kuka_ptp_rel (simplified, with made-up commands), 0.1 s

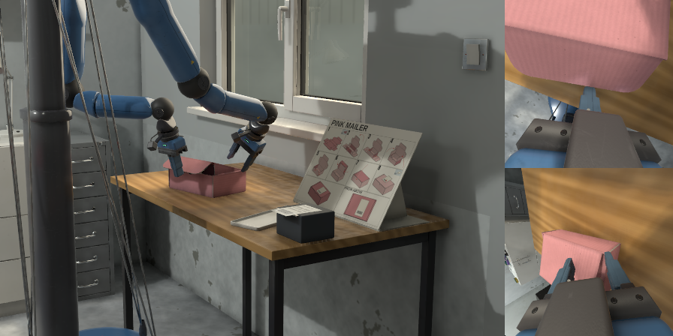R joints -8 26 50 38 -79 -23, 540 -11 864, -9 60 -80, 35 -73 -59, 58. L joints -46 -12 101 -14 -80 58, 329 29 844, 27 5 -96, 18 -98 0, 0. Torso joints 803. Base. Camera -854 -2113 1312, 56 81 -18, 82 -57 0

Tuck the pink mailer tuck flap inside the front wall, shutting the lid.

R: GRIP(59.7)
L: PTP_REL {A1 0.43, A2 0.37, A3 -0.79, A4 0.05, A5 0.50, A6 -0.33}
